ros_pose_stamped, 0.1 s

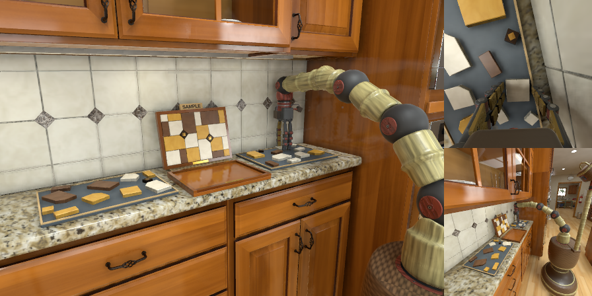R 689 -402 35, 0 0 -100, 84 -54 0, 63. Base. Camera 39 847 351, 62 -75 -23, -77 -63 -2
pose: {position: {x: 0.6886, y: -0.4024, z: 0.0353}, orientation: {x: 0.879, y: 0.478, z: 0.001, w: 0.002}}
gripper: {position: 0.0626}
base: {forward: 0.0000, left: 0.0000, turn_left: 0.000}

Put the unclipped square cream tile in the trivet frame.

pose: {position: {x: 0.6884, y: -0.4022, z: 0.0355}, orientation: {x: 0.879, y: 0.477, z: 0.001, w: 0.002}}
gripper: {position: 0.0513}
base: {forward: 0.0001, left: 0.0000, turn_left: 0.000}
